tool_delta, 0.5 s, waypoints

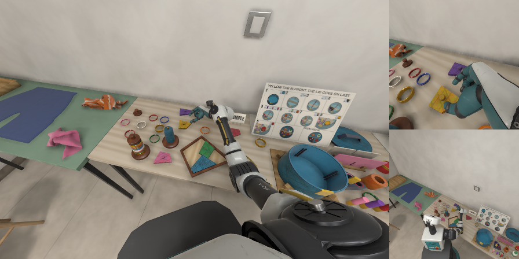R -13 559 572, -78 62 -11, -14 0 99, 26, tips 15 18 124, 15 76 125, 6 43 74, -10 40 66, -21 39 60. Base. Head -18 47. Camera 621, 1 76 65, 100 -1 0

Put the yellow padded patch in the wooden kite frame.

R498502553500487500487t500508500i500491500m499500501r500500500l500500500 B500500500 E500500
